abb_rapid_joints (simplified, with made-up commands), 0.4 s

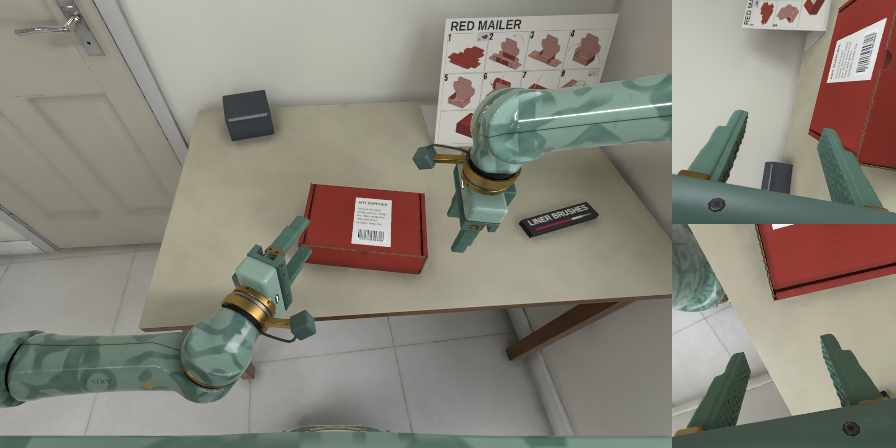R joints 106 41 -122 110 110 -75 4, 436 -201 169, 0 0 -100, 99 -11 0, 60. L joints 38 42 -90 126 -32 -70 25, 406 54 182, 89 -44 -14, -15 0 -99, 59. Torso joints 363. Base. Head 0 55. Camera 129 0 619, 57 0 -82, 0 -100 0
T_ROB_R: MoveAbsJ [106.3,41.0,-121.6,109.9,110.3,-75.4,4.1], v10, fine, tool0;
T_ROB_R: g_MoveTo 59.8;
T_ROB_L: MoveAbsJ [37.6,42.1,-89.6,126.2,-32.2,-70.4,24.5], v10, fine, tool0;
T_ROB_L: g_MoveTo 59.4;
Set_torso [363.1];
Set_base [0.0,0.0,0.0];
Set_head [0.0,54.9];

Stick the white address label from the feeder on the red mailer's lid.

Stop;
